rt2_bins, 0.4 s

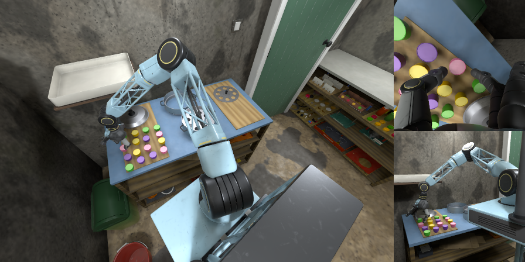R 722 220 81, 9 12 -99, 91 40 13, 53, tips 0 -39 176, 30 121 160, 0 37 178, -30 119 162. Camera -1 158 926, 48 -37 -80, -61 -79 0

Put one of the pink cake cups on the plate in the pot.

0 128 126 107 128 128 128 168 128 129 128 128 128 128 128 127 128 128 129 126
